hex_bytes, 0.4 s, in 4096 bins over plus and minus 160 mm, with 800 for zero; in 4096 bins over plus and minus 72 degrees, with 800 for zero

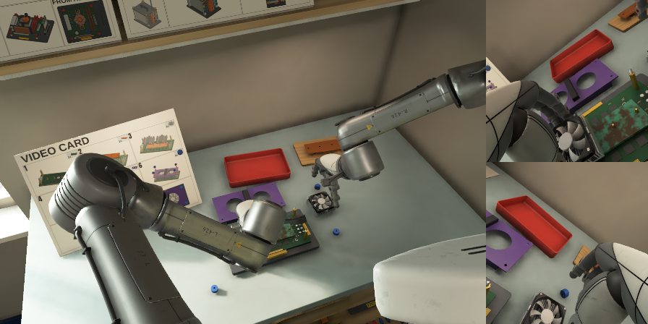R 204 824 691, 0 100 -1, -31 1 95, 73, tips 9 -10 133, 16 111 135, 6 47 80, -11 43 71. L 7 842 559, 0 100 0, 32 0 -95, 57, tips 13 -15 134, 26 -88 136, 7 -89 135, -11 -47 60. Base. Camera 1734, -2 72 70, 100 3 0

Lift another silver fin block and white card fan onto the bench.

A806CE69A8008008008688278B48048017527F68008008008008008006B67F655F800800800975800800800800800800800800800800800800800800800
